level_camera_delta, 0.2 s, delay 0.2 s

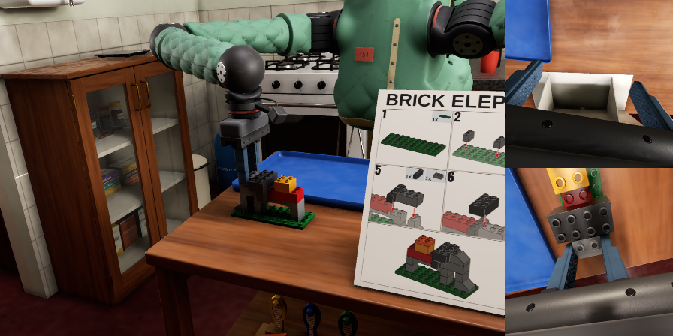R -29 315 835, 0 100 0, -49 0 -87, 30. L 485 81 760, 0 100 0, 80 0 -60, 110. Camera 400, -2 34 94, 100 7 0

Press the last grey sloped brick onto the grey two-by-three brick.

R500517502500500500489 L500500501500500500500
